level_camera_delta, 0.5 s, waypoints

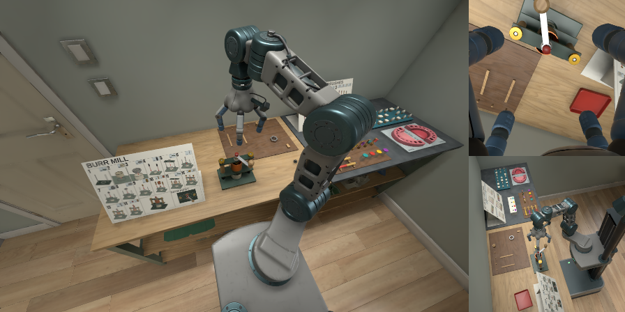R 23 378 456, 1 100 0, -100 1 8, 119, tips 0 -68 157, 70 0 158, 0 70 158, -70 0 158. Base. Head -15 50. Camera 1562, 0 76 64, 100 0 0

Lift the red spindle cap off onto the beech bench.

R494557513501621500455t500524500i477500500m500477500r523500500 B500500500
